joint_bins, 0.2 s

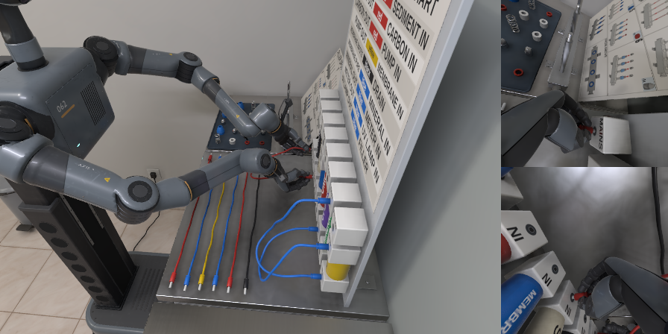R joints 57 14 -67 60 36 -37 -141, 746 93 73, 84 52 -14, -15 -2 -99, 4, tips 14 39 122, 25 59 124, 6 59 125, -13 53 121. L joints 55 48 -73 80 34 -61 -165, 749 242 78, 82 -26 -50, 16 -74 65, 3, tips 14 -39 122, 24 -58 125, 6 -59 125, -13 -48 119. Torso joints 768. Base. Camera 664 -667 791, -10 74 -67, 99 11 -3

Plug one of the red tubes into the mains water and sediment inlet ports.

128 128 128 127 129 128 128 0 128 128 128 128 128 128 128 128 128 128 128 128 129 125 128 123 129 129 127 0 128 128 128 128 128 128 128 128 128 128 128 128 128 128 128 128
